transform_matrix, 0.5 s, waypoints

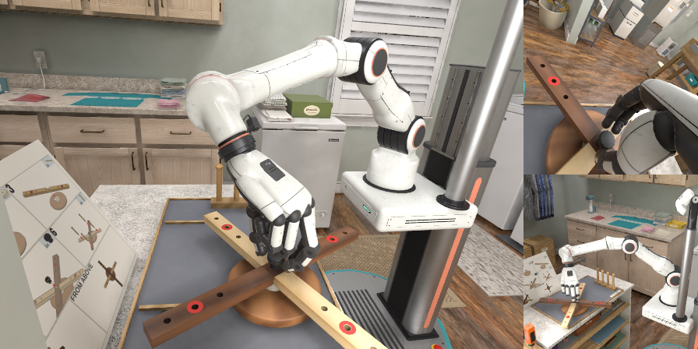R 546 424 99, 1 1 -100, -77 63 0, 40, tips 21 36 177, 33 97 178, 9 97 178, -14 57 93, -30 55 85. Camera 671 879 448, -17 -91 -39, -98 16 6
matrix: -0.632 -0.775 0.009 0.546 -0.775 0.632 0.008 0.424 -0.012 -0.002 -1.000 0.099; gripper: 0.040; thumb: 0.021 0.036 0.177; index: 0.033 0.097 0.178; middle: 0.009 0.097 0.178; ring: -0.014 0.057 0.093; little: -0.030 0.055 0.085

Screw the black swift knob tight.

matrix: -0.631 -0.775 0.004 0.545 -0.775 0.631 0.002 0.424 -0.004 -0.002 -1.000 0.098; gripper: 0.029; thumb: 0.021 0.042 0.177; index: 0.033 0.091 0.178; middle: 0.009 0.092 0.179
